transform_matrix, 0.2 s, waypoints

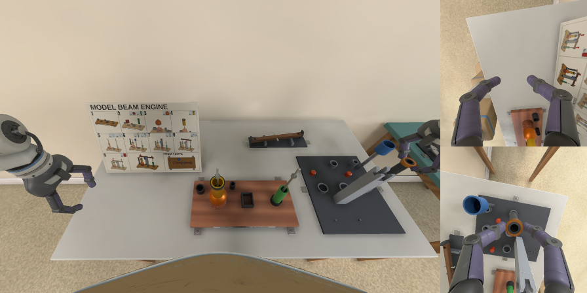R 356 -555 984, 3 -22 -98, -99 -15 0, 25, tips 0 -20 146, 0 22 147. L 268 372 952, 0 0 -100, 100 -8 0, 47, tips 0 32 146, 0 -31 147. Base. Head 0 52. Camera 95 -1 1385, 62 0 -79, 0 -100 0
right matrix: 0.145 -0.989 0.035 0.356 -0.965 -0.149 -0.218 -0.555 0.220 -0.002 -0.975 0.984; gripper: 0.025; thumb: 0.000 -0.020 0.146; index: 0.000 0.022 0.147
left matrix: 0.075 0.997 -0.003 0.268 0.997 -0.075 0.002 0.372 0.002 -0.003 -1.000 0.952; gripper: 0.047; thumb: 0.000 0.032 0.146; index: 0.000 -0.031 0.147
base: 0.000 0.000 0.000
head: 0.000 0.900

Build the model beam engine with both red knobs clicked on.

right matrix: 0.264 -0.963 0.052 0.356 -0.940 -0.269 -0.212 -0.541 0.218 0.007 -0.976 1.012; gripper: 0.010; thumb: 0.000 -0.009 0.142; index: 0.000 0.003 0.140
left matrix: 0.075 0.997 -0.003 0.268 0.997 -0.075 0.001 0.372 0.001 -0.003 -1.000 0.952; index: 0.000 -0.032 0.147
head: -0.003 0.900
